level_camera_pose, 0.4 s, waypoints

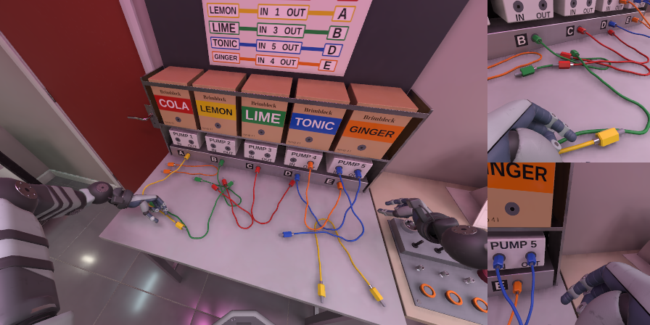R 413 458 273, -37 77 52, 82 1 57, 17, tips 13 19 105, 13 59 105, 6 36 62, -8 34 56. L -302 597 320, 54 67 -50, -49 -23 -84, 17, tips 13 -19 105, 13 -60 106, 5 -36 62, -8 -34 56. Base. Head 0 45. Camera 650, 0 71 71, 100 0 0
R603615318463577552582501557017t500500500i500500500m500500500r500500500 L424649330554567450451477416017t500500500i500500500m500500500r500500500 B500500500 E500500

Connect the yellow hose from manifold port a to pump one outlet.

R603615318463577552582501557018m500500499 L436653328567570473449516415016
